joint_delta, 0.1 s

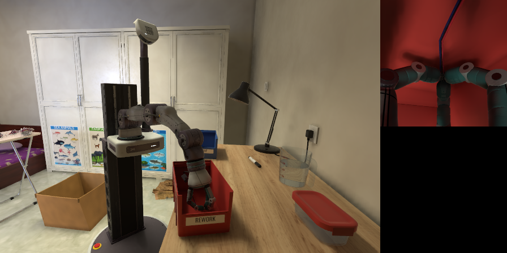R joints -1 73 40 46 -57, 655 13 18, 36 1 -93, 49 85 19, 6, tips 0 -11 110, 8 4 110, -8 5 110. Torso joints 583. Camera 1037 -355 383, -77 61 -18, 62 79 1

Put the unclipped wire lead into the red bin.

R500513486504500494t500504497i494495495m505496496
